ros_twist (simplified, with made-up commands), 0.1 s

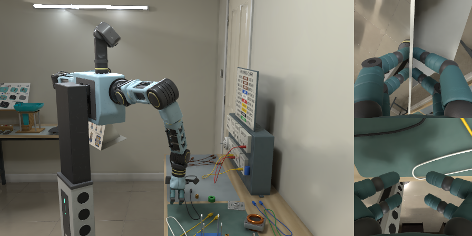R 174 -447 65, -7 4 -100, -57 -82 1, 31, tips 19 -24 109, 19 23 109, -19 24 109, -19 -24 109. L 250 520 359, -25 0 -97, 97 -1 -25, 0, tips 18 4 129, 19 -8 129, -19 -9 130, -19 3 129. Base. Camera -586 -1455 713, 59 78 -21, 80 -60 1

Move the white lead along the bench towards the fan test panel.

right_twist: {linear: {x: -0.012, y: -0.004, z: 0.001}, angular: {x: 0.00, y: 0.00, z: 0.00}}
right_gripper: {position: 0.031}
right_thumb: {thumb_x: 0.000, thumb_y: 0.000, thumb_z: 0.000}
right_index: {index_x: 0.000, index_y: 0.000, index_z: 0.000}
right_middle: {middle_x: 0.000, middle_y: 0.000, middle_z: 0.000}
right_ring: {ring_x: 0.000, ring_y: 0.000, ring_z: 0.000}
left_twist: {linear: {x: -0.016, y: -0.004, z: 0.006}, angular: {x: 0.00, y: 0.00, z: 0.00}}
left_gripper: {position: 0.000}
left_thumb: {thumb_x: 0.000, thumb_y: 0.000, thumb_z: 0.000}
left_index: {index_x: 0.000, index_y: 0.000, index_z: 0.000}
left_middle: {middle_x: 0.000, middle_y: 0.000, middle_z: 0.000}
left_ring: {ring_x: 0.000, ring_y: 0.000, ring_z: 0.000}
cmd_vel: {linear: {x: 0.000, y: 0.000}, angular: {z: 0.00}}
